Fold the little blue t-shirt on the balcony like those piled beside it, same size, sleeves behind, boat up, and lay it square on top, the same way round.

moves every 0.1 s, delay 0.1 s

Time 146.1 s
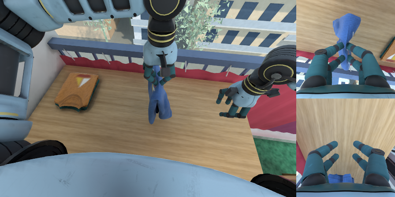C560 R576603300500600500495500400035t518474631i519526631m481526631r481474631e628545244 L509574313501600501400502491000t518506631i519490631m481492630r481509632e433530311 E508560

L474500496500491500500e476497493
L474499496500491500500
L474499496500491500500
L473499496500490500500
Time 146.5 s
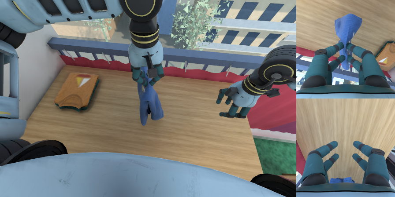C560 R577603300500600500495500400035t518474631i519526631m481526631r481474631e629545244 L500574311502600502402503480000t518506631i519490631m481492630r481509632e424530309 E508560

L472500496500490500500
L471500495500490499500
L471500495500490499500
L471500495499489499500
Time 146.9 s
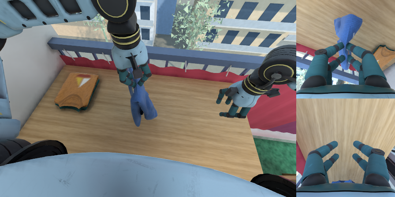C560 R577603300500600500495500400035t518474631i519526631m481526631r481474631e629545244 L490573310503600502405504469000t518506631i519490631m481492630r481509632e414531305 E508560

L470500495499489500500
L470500494500489500500
L470500494500489500500
L470500495500489500500
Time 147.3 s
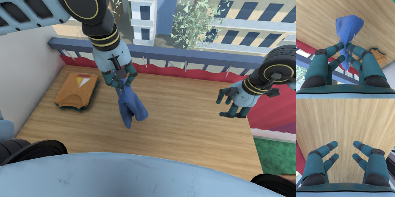C560 R577603300500600500495500400035t518474631i519526631m481526631r481474631e629545244 L480573308504600503410505456000t518506631i519490631m481492630r481509632e404533299 E508560

L469500495500489500500e474503477
L469501495500489500500e474503475
L469501494500489500500
L469501493500488499500
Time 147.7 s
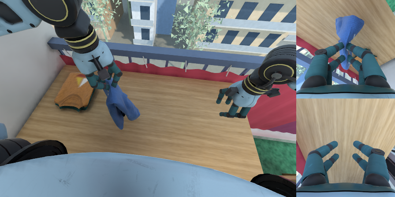C560 R577603300500600500495500400035t518474631i519526631m481526631r481474631e629545244 L469573307505600503417506445000t518506631i519490631m481492630r481509632e395535291 E508560

L469501493501488499500i500537474
L469501493501488500500
L469501493501488500500
L470501494501488500500
